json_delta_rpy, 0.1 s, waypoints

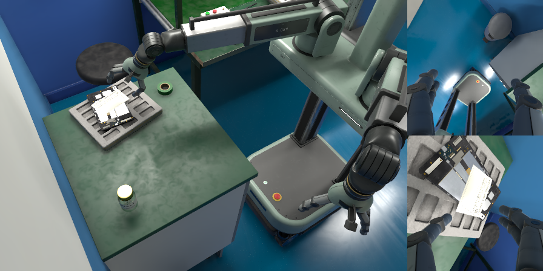R 737 -412 98, 44 -33 -84, 56 -63 54, 85, tips 0 -51 145, 12 51 147, -12 52 147. L 507 391 227, 0 0 -100, 64 -77 0, 126, tips 0 75 145, 12 -74 147, -12 -74 147. Camera 960 495 997, -32 -50 -80, -85 52 2

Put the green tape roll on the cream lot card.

{"right": {"position": {"x": -60.0, "y": 2.7, "z": -11.7}, "rotation": {"roll": 14.1, "pitch": -3.2, "yaw": -3.9}, "grip": 0.61, "thumb": {"thumb_x": 0.0, "thumb_y": 2.1, "thumb_z": 0.1}, "index": {"index_x": 0.0, "index_y": -4.3, "index_z": 0.0}, "middle": {"middle_x": 0.0, "middle_y": -3.8, "middle_z": 0.0}}, "left": {"position": {"x": 0.0, "y": 0.0, "z": 0.1}, "rotation": {"roll": 0.3, "pitch": 0.1, "yaw": -0.5}}}
